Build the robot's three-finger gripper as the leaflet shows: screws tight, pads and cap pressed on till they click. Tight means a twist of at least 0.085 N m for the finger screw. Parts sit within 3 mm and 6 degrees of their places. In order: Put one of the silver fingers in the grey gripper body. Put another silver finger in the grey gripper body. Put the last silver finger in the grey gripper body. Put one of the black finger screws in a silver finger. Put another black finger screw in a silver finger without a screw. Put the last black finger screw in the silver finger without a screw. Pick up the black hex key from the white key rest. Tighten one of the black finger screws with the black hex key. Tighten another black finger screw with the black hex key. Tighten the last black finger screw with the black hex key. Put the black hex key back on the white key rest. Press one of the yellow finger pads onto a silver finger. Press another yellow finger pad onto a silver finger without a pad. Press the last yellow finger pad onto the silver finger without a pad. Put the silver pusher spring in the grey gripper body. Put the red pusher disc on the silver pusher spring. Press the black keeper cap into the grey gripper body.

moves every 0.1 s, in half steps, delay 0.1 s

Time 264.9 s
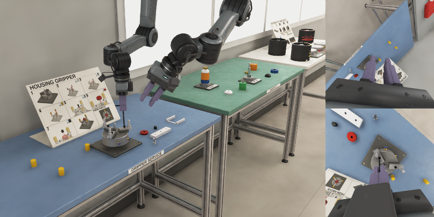C521 R459639610499600500517500401004e483572687 L490597519445582515417445496023e569531577

R500500500500390498500e505500497
R500500500500392500500e508500500
R502500500500414500500e504500501
R500500500500440500500e498500500
R500500500500468500500
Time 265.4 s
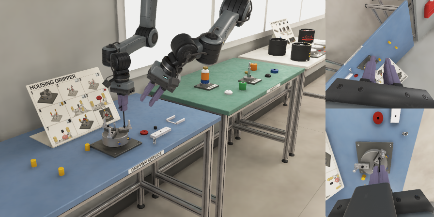C521 R460639610501600500589499454004e483572685 L490597519445582515417445496023e569531577

R500500500
R500500500500498500500
hold
hold
hold
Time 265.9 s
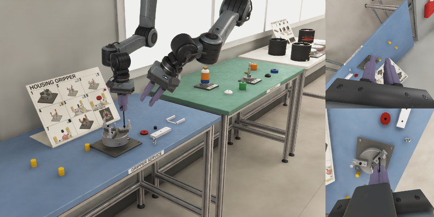C521 R460639610501600500596499473004e483572685 L490597519445582515417445496023e569531577

R500502498500498500500
R500504498
R500506498
R500506500
R500506500500506500500
R500506500500530500500
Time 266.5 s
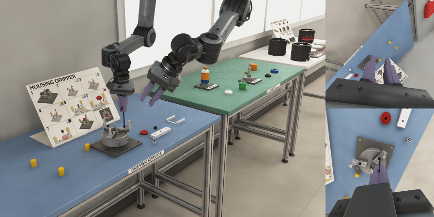C521 R460640610501600500597500474004e481571686 L490597519445582515417445496023e569531577

R500504500498560500500
R500500500498586500500
R500500500500602502500
R500502500500608500500
R500502502500610500500
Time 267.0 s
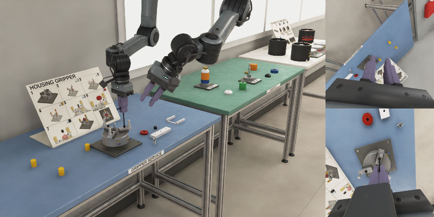C521 R459641610500600499571500430004e485572689 L490597519445582515417445496023e569531577

R500500502500610500500
R500502502502610500500
R500502500500610500500
R502502500500610500500
R502502501500610498500
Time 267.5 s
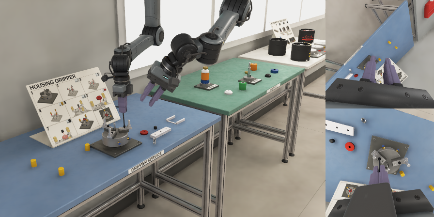C521 R459641610499600501463500407004e491571692 L490597519445582515417445496023e569531577

R502502501500610498500
R502502500500608500500
R502502500500608500500
R502502500498610500500
R502502500498610500500
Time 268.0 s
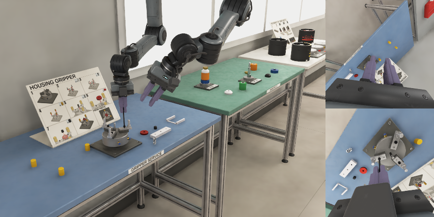C521 R459641610500600501401500486004e495571692 L490597519445582515417445496023e569531577

R502502500500610500500
R501502498500610500500
R501502498498610500500
R500502498498610500500e516502471
R500502498500608500500
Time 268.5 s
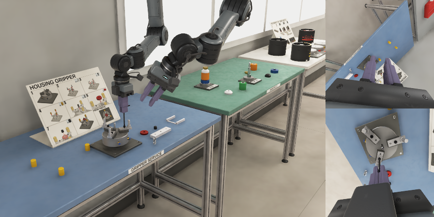C521 R460641610500600500440500580004e497571689 L490597519445582515417445496023e569531577

R500502498500610500500
R500502498500610500500
R500502498500608500500
R500502500500608500500e527494460
R500502500500610500500e518496479
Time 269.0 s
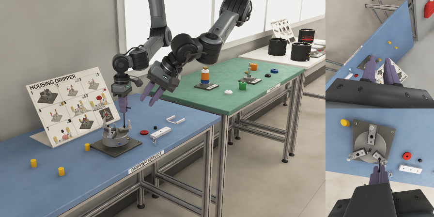C521 R460641610501600500539500592004e501571679 L490597519445582515417445496023e569531577

R500502500500610500500e506498492
R500502500500610500500e501500498
R500502500500610500500e496500501
R500502500500606500500e498500499
R500502500500592500500e501498496
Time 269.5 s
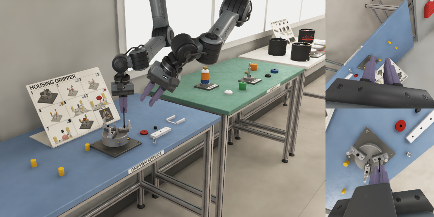C521 R460641610500600499598500521004e504571676 L490597519445582515417445496023e569532577

R500500500502574500500e495500497
R500492500500542500500e483502506
R500486500500510500500e471504515
R500490500500482500500e472504519
R498496499500460500500e484502518
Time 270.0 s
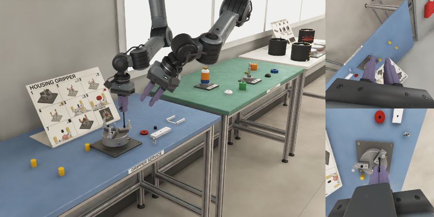C521 R460640610499600500591500458004e501572677 L490597519445582515417445496023e569532577

R500500500500430500500
R500500500500402500500
R502500501500390498500
R500500500500388498500
R500498500498388500500
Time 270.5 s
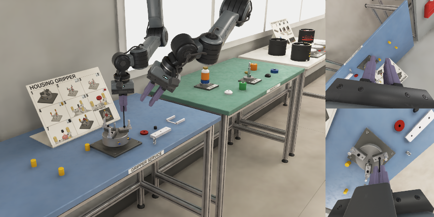C521 R460640610500600500596500529004e497572685 L490597519445582515417445496023e569531577

R500498502498390500500
R500500502500390498500
R500500500500390498500
R500500500500388500500
R500500502500388500500
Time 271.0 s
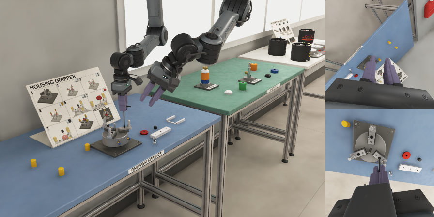C521 R460639610501600500521500598004e496572691 L490597519445582515417445496023e569531577

R498500500500388500500
R500500498500390500500
R500500500500390500500
R498500500500388498500
R498500500500388498500
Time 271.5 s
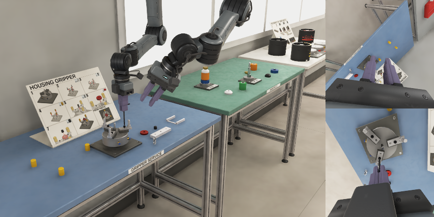C521 R460639610500600500431500573004e494571693 L490597519445582515417445496023e569531577

R500500498500388500500
R500500498500388500500
R500500500500390500500
R500500500500390500500
R500500500500388500500
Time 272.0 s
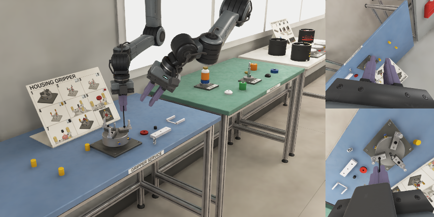C521 R460640610500600500407500464004e492572691 L490597519445582515417445496023e569531577

R498500499502388500500
R500500498502388500500
R500500498500390498500
R500500500500390498500
R500500500500388500500e477498489
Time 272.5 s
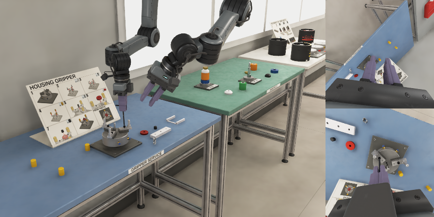C521 R459640610499600500487500401004e485572687 L490597519445582515417445496023e569531577

R500500500500388500500e493498498
R504500499500388500500e500498498
R501500498500394500500e498498500
R500500500500414500500e500500500
R502500500500440500500e500500500
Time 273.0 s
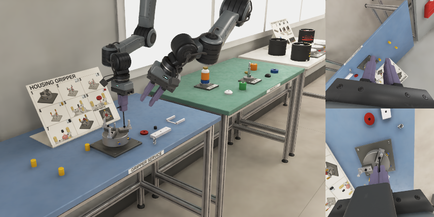C521 R459640610500600500580500440004e481572686 L490597519445582515417445496023e569531577

R500500500500468500500
hold
hold
hold
R500500502498500500500
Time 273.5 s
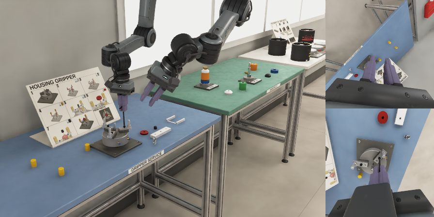C521 R460640610500600500594500465004e481572686 L490597519445582515417445496023e569531577

R499502504494500501500
R499504504
R500504502
R501506498
R500508500500506500500
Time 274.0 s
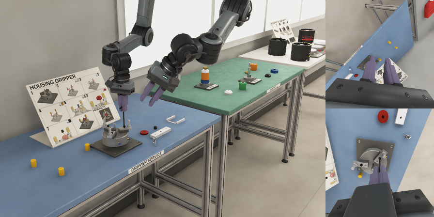C521 R460640610499600497594500465004e478571689 L490597519445582515417445496023e569531577

R498506500500530500500
R500502500502560500500
R500500500502586500500
R502500500502602500500
R500500500502610500500
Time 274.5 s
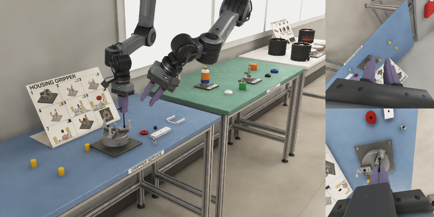C521 R460641610499600498572500430004e482571690 L490597519445582515417445496023e569531577

R502500500501610498500
R502500500500610498500
R502500500500610498500
R502500500500610498500
R502500500500610498500
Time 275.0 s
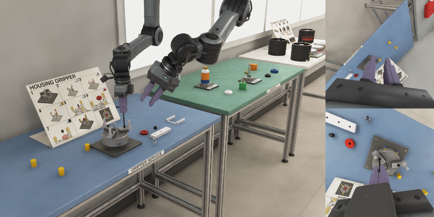C521 R460641610499600500475500403004e490572692 L490597519445582515417445496023e569531577

R500502498500610498500
R500502498500610498500
R500502498500610500500
R502502500500610500500
R500502500498610500500
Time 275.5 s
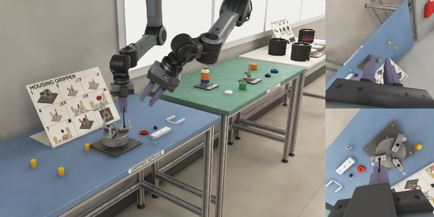C521 R459642610500600501403500474004e494571692 L490597519445582515417445496023e569531577

R500502500498610500500
R500502498500610500500
R500502498500610500500e511502477
R500502500498610500500
R500502500499610502500
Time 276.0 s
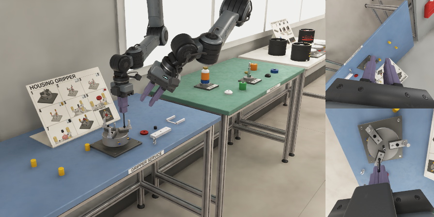C521 R459642610501600500430500572004e497572688 L490597519445582515417445496023e569531577

R498502500500610500500
R498502500500610500500
R498502500500610500500
R500502500500610500500
R500502500502610500500e518496465
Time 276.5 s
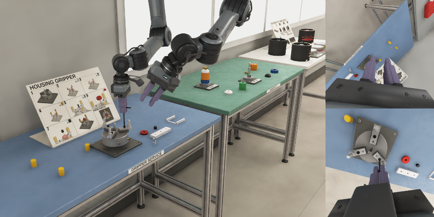C521 R459642610500600499528501596004e501571680 L490597519445582515417445496023e569531577

R502502500502610501500e505498486
R500502502500610500500e505500497
R500502502500610500500e504500501
R502502500500610500500e497500503
R502502500502606501500e498500500
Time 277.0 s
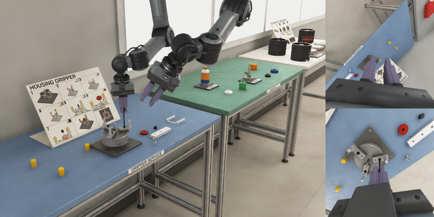C521 R460642610500600500597500522004e504571676 L490597519445582515417445496023e569531577

R500502500500592500500e499500496
R500500500500574500500e500500498
R500492500500540500500
R500486500500510500500e471504517
R500490500500484500500e466506529
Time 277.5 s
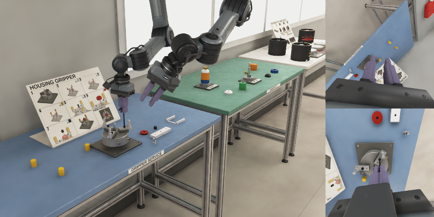C521 R460641610500600500586500450004e503571676 L490597519445582515417445496023e569531577

R499496502500460500500e480502526
R500498500500430500500
R500500498500402500500
R498500500500390500500
R498500500500388498500
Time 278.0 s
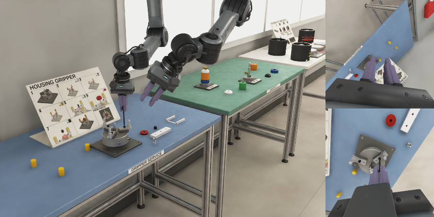C521 R460640610499600500599501487004e496572684 L490596519445582515417445496023e569531577

R498500500500388498500
R500500500498388499500
R500500500498390499500
R500500498500390500500
R500498498500388500500
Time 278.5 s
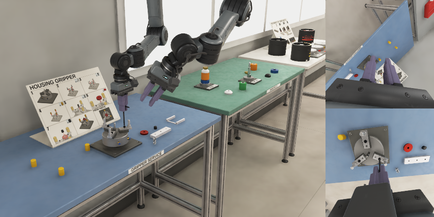C521 R459640610500600500549500587004e496572690 L490597519445582515417445496023e569531577

R500498500500388500500
R500500500500390500500
R498500499500388500500
R500500498500388498500
R501500498500390498500
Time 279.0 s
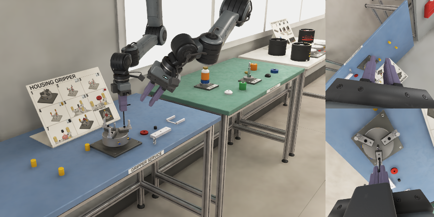C521 R459640610499600500447500585004e495571693 L490597519445582515417445496023e569531577

R501500498500390500500
R500500498500388500500
R500500500500388500500
R502500500500388500500
R500500502502388500500
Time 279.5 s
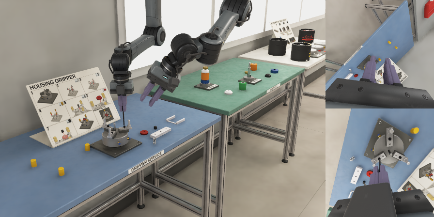C521 R459640610500600500400500494004e492572691 L490597519445582515417445496023e569531577

R500500500502390500500
R502500500500390498500
R500500502500388498500e468500479
R500500500500388500500
R500500500500388500500e470498487
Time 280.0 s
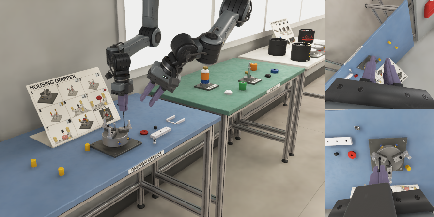C521 R460640610500600500448500414004e486572687 L490597519445582515417445496023e569531577

R502500501502390500500e496500493
R504502501502390500500e501500498
R498500500500388500500e499500502
R498498500500392500500e501500504
R500500502500414500500e503500503
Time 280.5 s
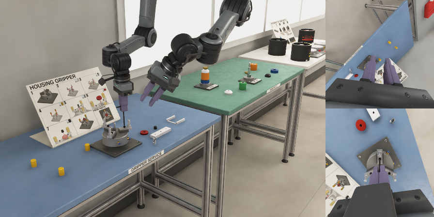C521 R460640610500600501559501419004e482572686 L490597519445582515417445496023e569531577

R500500500500440500500e500500502
R498500500500468500500
R500500500
R500500500500498500500
hold
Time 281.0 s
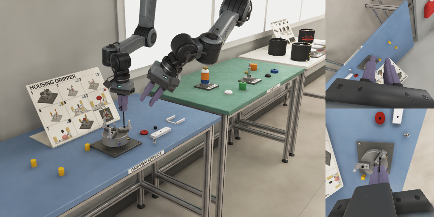C521 R460640610499600500590501456004e482572686 L490597519445582515417445496023e569531577

R500500500
R502502500
R502504500
R502504500
R500504500
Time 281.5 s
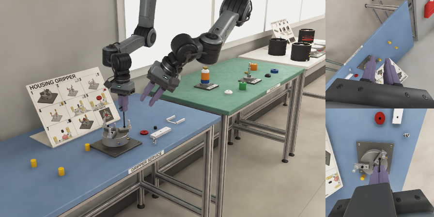C521 R460640610499600501590501457004e481571686 L490597519445582515417445496023e569531577

R500506500
R500506500500506500500
R500506500500530498500
R500504500500560498500
R502502500500586500500
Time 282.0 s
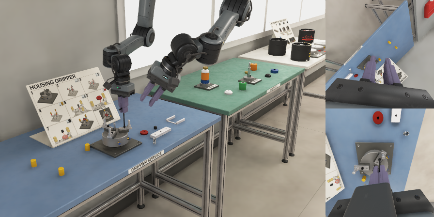C521 R460642610500600500585500448004e480571687 L490597519445582515417445496023e569531577

R502502500500602500500
R500502500500608500500
R500502500500610500500
R500502500500612500500
R500502500498612500500
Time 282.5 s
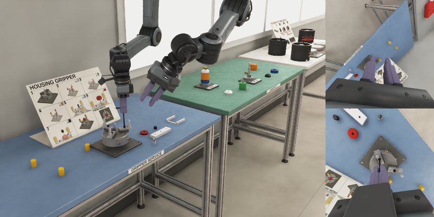C521 R460642610500600500508500400004e488572691 L490597519445582515417445496023e569531577

R502502500500610500500
R502502500500610498500
R502502500500610498500
R502502500500610500500
R500502500500612500500
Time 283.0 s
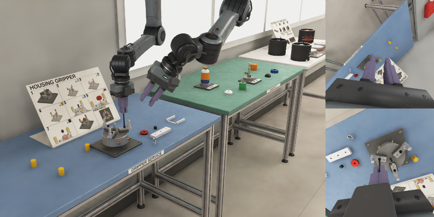C521 R460642610500600500417500444004e493571692 L490597519445582515417445496023e569531577

R500502500498610500500
R500502500498610500500
R500502500500610500500
R500502500500610500500
R500502500500612500500
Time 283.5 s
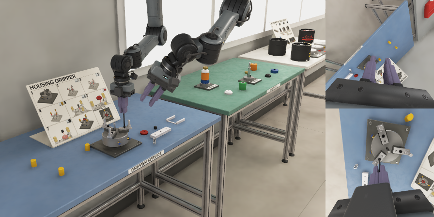C521 R460642610500600501410499544004e495571691 L490597519445582515417445496023e569531577

R500502500500610500500e514502472
R500502500500610500500
R500502500500610500500
R500502502500610500500
R500502502500610500500
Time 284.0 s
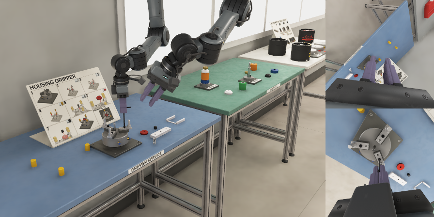C521 R460642610500600500495500600004e499572684 L490597519445582515417445496023e569531577

R500502500500610500500
R502502500502610500500e520496464
R502502501502610500500e509498487
R502502501500610500500e508500498
R502502501500610500500e504500499
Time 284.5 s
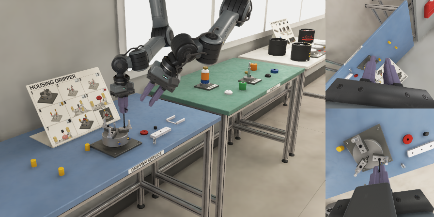C521 R460642610500600500585500553004e503571676 L490596519445582515417445496023e569531577

R502502500500610500500e503500497
R500502500500606500500e503498497
R502502500500592500500e500500500
R500500502500574498500e499500502
R500494500500542498500
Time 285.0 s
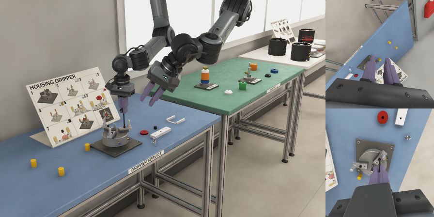C521 R460642610500600499591500458004e505571675 L490597519445582515417445496023e569531577

R500486500500512500500e471504517
R502488500502484500500e464506529
R499496502502460500500e478502526
R500500500500428500500
R500500498498402500500
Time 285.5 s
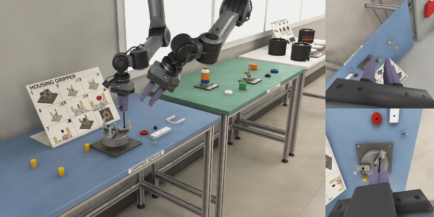C521 R460640610500600500589500454004e499572680 L490597519445582515417445496023e569531577

R500500500498390499500
R498498500500388498500
R498498500500390500500
R498500500500388500500
R500500500500388498500
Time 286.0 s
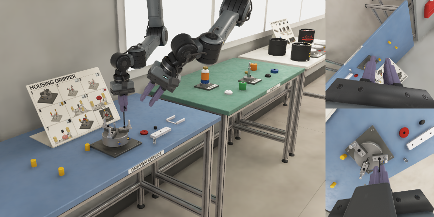C521 R460640610500600501586500551004e496571688 L490597519445582515417445496023e569531577

R500500498498390499500
R500500498498390500500
R500500500500388500500
R500500500500388500500
R500500498500390498500
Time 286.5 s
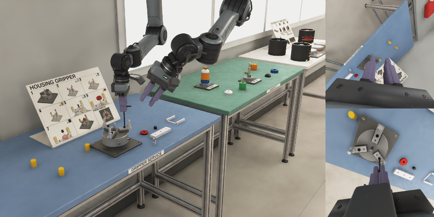C521 R460640610500600501496499600004e495571692 L490597519445582515417445496023e569531577

R500500498500388500500
R500498498500388500500
R500500500500388500500
R502500500500388500500
R502500500502390500500
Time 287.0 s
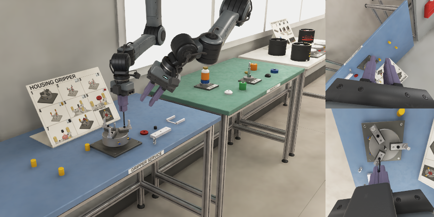C521 R459640610499600500410499544004e493571692 L490597519445582515417445496023e569531577

R500500500502390500500
R500500500500388498500
R500500500500388498500
R502500500500390500500
R502500500500390500500
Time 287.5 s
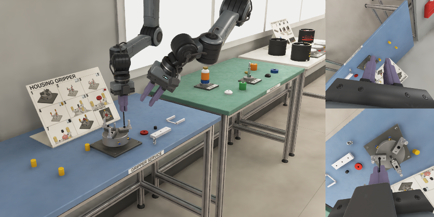C521 R460640610500600500418499442004e488572690 L490597519445582515417445496023e569531577

R500500500500388500500
R500500500502388500500e467500483
R500500502502388500500e489502488
R502500501500390498500e501502496
R502500501500390500500e502500500
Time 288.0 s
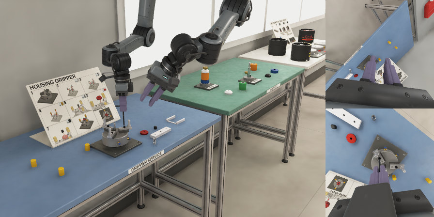C521 R460640610500600500512500401004e480571687 L490597519445582515417445496023e569531577

R498500500500392500500e502500500
R500500500500414500500e504500499
R500500500500440500500e502500501
R500500500500468500500
hold
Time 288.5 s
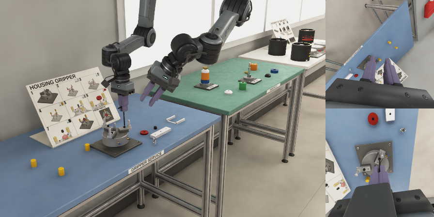C521 R460640610500600500584500445004e481571686 L490597519445582515417445496023e569531577

hold
R500500500500500500500
hold
R498500499
R496502499
R498504500
R500504500
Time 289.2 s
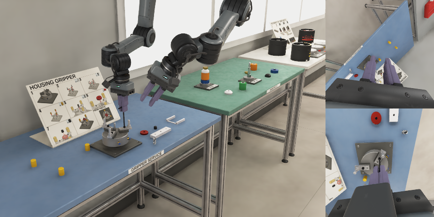C521 R460640610500600500586500449004e480571686 L490597519445582515417445496023e569531577

R500506500
R500508500500504500500
R500506500500530500500
R500504500500560500500
R500500500500586500500
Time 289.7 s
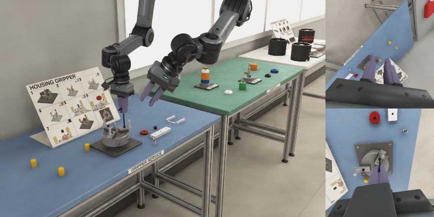C521 R460642610501600500580499441004e479571687 L490597519445582515417445496023e569531577

R500500500500606502500
R500502500500614502500
R500502500500614500500
R500502500500614500500
R500500500500614500500
